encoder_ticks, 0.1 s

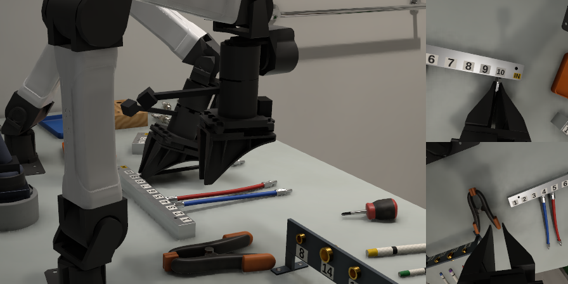R joints 19 -1 106 76 90 23, 266 -210 920, -2 0 -100, 8 100 0, 21. L joints 34 32 94 73 79 39, 260 92 821, -38 3 -93, -10 99 7, 10. Camera -97 -1124 1278, 36 88 -30, 93 -37 2
2263,2041,3251,2911,3068,2313,21,2437,2412,3121,2880,2948,2493,10

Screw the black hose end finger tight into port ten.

2263,2041,3251,2911,3068,2313,21,2353,2329,3267,2726,2774,2357,0
